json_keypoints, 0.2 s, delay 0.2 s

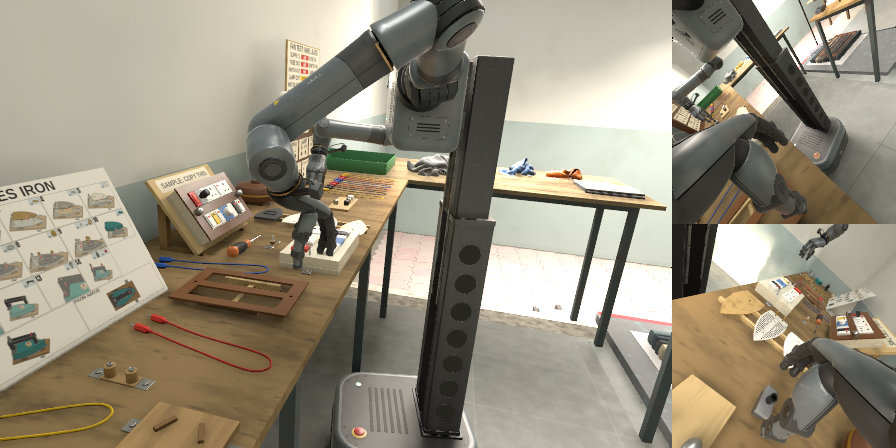R 341 -391 80, 0 0 -100, 17 99 0, 72, tips 17 2 124, 28 90 125, 6 91 125, -13 40 67. L 290 471 158, 0 0 -100, 50 87 0, 72, tips 17 -2 124, 28 -91 125, 6 -91 125, -13 -41 66. Base. Camera 233 1246 463, 2 -95 -30, -100 -4 6
{"right": {"points": [342.0, -391.0, 200.1, 333.7, -436.5, 80.1, 349.3, -345.6, 80.1], "thumb": [16.7, 2.0, 123.7], "index": [27.6, 90.5, 124.6], "middle": [5.6, 91.1, 124.7], "ring": [-13.1, 40.4, 66.9]}, "left": {"points": [290.0, 471.6, 278.2, 313.1, 511.1, 158.1, 266.9, 431.4, 158.3], "thumb": [16.8, -2.4, 123.9], "index": [27.6, -91.1, 125.0], "middle": [5.6, -91.1, 124.9], "ring": [-13.2, -40.7, 66.4]}, "base": [0.0, 0.0, 0.000]}

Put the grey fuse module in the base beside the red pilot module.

{"right": {"points": [342.8, -391.5, 185.9, 335.1, -432.5, 65.9, 349.4, -350.7, 65.9], "thumb": [16.7, 6.0, 123.7], "index": [26.5, 84.2, 124.6], "middle": [5.6, 86.1, 124.7], "ring": [-13.1, 40.4, 67.2]}, "left": {"points": [290.1, 471.7, 278.1, 313.2, 511.4, 158.0, 266.8, 431.4, 158.2], "thumb": [16.8, -2.1, 124.2], "index": [27.2, -91.3, 125.0], "middle": [5.6, -91.2, 124.9], "ring": [-13.3, -40.7, 66.5]}}
